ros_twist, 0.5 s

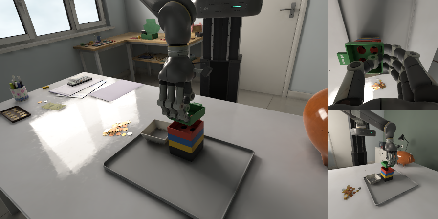R 620 -4 938, 16 4 -99, 95 -28 15, 0, tips 0 -12 175, 30 8 177, 0 8 177, -30 8 177. Base. Camera 1156 199 1269, -79 -38 -48, -39 92 -8

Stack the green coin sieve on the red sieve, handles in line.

twist: {linear: {x: -0.001, y: -0.003, z: -0.040}, angular: {x: 0.01, y: 0.00, z: 0.14}}
gripper: {position: 0.000}
thumb: {thumb_x: 0.000, thumb_y: 0.000, thumb_z: 0.000}
index: {index_x: 0.000, index_y: 0.000, index_z: 0.000}
middle: {middle_x: 0.000, middle_y: 0.000, middle_z: 0.000}
ring: {ring_x: 0.000, ring_y: 0.000, ring_z: 0.000}
cmd_vel: {linear: {x: 0.000, y: 0.000}, angular: {z: 0.000}}
